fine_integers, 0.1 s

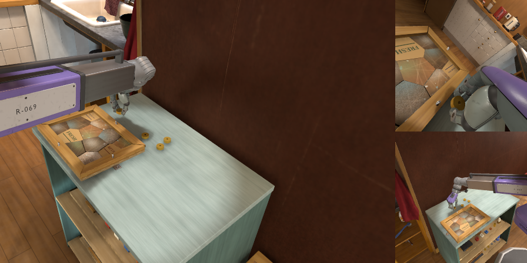R 541 452 81, 1 -1 -100, -44 90 -1, 20, tips 16 28 122, 24 63 123, 6 64 122, -8 29 65, -17 31 57. Base. Camera 252 -518 719, 46 67 -58, 86 -50 10
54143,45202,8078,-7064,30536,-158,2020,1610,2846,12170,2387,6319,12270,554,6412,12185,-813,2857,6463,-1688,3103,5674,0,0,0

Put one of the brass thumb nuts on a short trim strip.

50562,47594,8060,-12792,28695,-97,542,1710,4746,11570,2210,5377,12083,534,5696,11900,-861,2892,6320,-1619,3107,5755,-4,4,0
